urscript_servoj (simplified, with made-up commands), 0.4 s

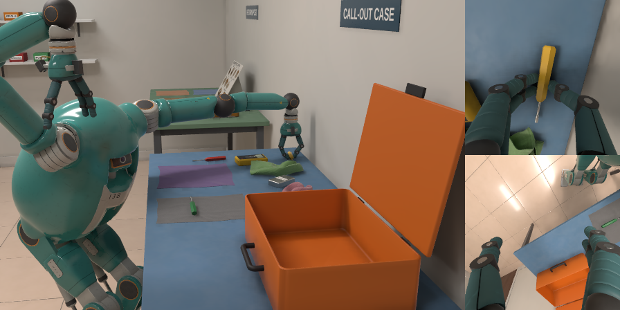R joints 61 147 -10 90 -38 113 98, 306 -426 1180, 0 0 -100, 0 100 0, 126, tips 0 -75 146, 12 74 147, -12 74 147. L joints 104 77 -96 17 -62 85 -9, 535 682 817, 2 1 -100, 88 48 2, 14, tips 0 16 145, 12 -14 146, -12 -16 146. Torso joints 345. Base. Camera 1117 -1382 1419, -37 89 -27, 92 38 -1
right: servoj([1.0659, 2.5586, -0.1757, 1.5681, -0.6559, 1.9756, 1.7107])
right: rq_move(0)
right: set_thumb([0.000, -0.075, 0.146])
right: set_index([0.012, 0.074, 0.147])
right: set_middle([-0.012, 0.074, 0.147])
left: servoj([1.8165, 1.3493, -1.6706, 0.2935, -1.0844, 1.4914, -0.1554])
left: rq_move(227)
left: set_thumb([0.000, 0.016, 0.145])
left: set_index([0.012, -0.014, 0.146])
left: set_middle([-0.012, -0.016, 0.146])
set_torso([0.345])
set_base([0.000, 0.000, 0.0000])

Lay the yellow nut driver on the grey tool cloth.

left: servoj([1.8618, 1.4780, -1.6787, 0.5337, -1.1132, 1.4292, -0.0410])
left: rq_move(255)
left: set_thumb([0.000, 0.003, 0.140])
left: set_index([0.012, -0.006, 0.143])
left: set_middle([-0.012, -0.007, 0.143])
set_base([0.000, 0.000, 0.0002])
